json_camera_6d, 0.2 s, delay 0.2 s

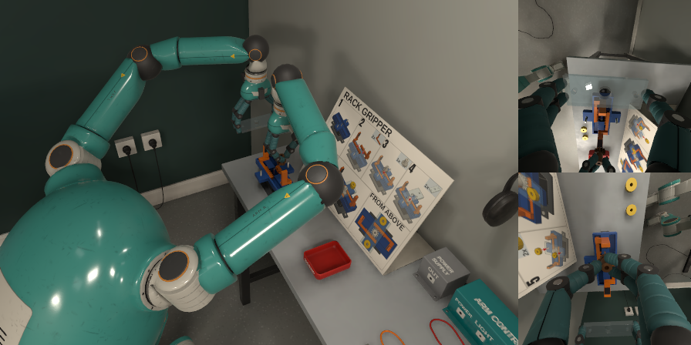R 65 -49 1220, 0 74 68, -91 28 -31, 5, tips 0 -12 145, 12 7 146, -12 13 146. L -9 -153 1341, 0 74 67, 91 -28 31, 107, tips 0 63 146, 12 -61 147, -12 -61 147. Base. Camera 946, 0 -74 -68
{"right": {"position": [0.065, -0.049, 1.220], "rotation": [0.412, 0.619, -0.669, -0.911, 0.277, -0.306], "gripper": 0.005, "thumb": [0.000, -0.012, 0.145], "index": [0.012, 0.007, 0.146], "middle": [-0.012, 0.013, 0.146]}, "left": {"position": [-0.009, -0.153, 1.341], "rotation": [-0.420, -0.611, 0.671, 0.908, -0.283, 0.310], "gripper": 0.107, "thumb": [0.000, 0.063, 0.146], "index": [0.012, -0.061, 0.147], "middle": [-0.012, -0.061, 0.147]}, "base": [0.000, 0.000, 0.000]}

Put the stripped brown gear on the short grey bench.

{"right": {"position": [0.108, 0.016, 1.149], "rotation": [0.412, 0.617, -0.671, -0.911, 0.274, -0.308], "gripper": 0.000, "thumb": [0.000, -0.004, 0.143], "index": [0.012, 0.004, 0.144], "middle": [-0.012, 0.005, 0.144]}, "left": {"position": [-0.009, -0.153, 1.341], "rotation": [-0.420, -0.611, 0.671, 0.908, -0.283, 0.310], "gripper": 0.092, "thumb": [0.000, 0.050, 0.148], "index": [0.012, -0.051, 0.148], "middle": [-0.012, -0.051, 0.148]}, "base": [0.000, 0.000, 0.000]}
